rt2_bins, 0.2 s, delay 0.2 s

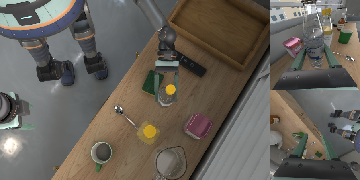R 487 0 330, -1 0 -100, -100 -3 1, 50. L 481 421 135, 95 -20 -25, -21 -98 -1, 56. Camera 624 279 1039, -21 4 -98, 19 98 0

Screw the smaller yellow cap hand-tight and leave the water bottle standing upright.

0 128 128 128 128 128 128 97 127 166 128 127 126 139 93
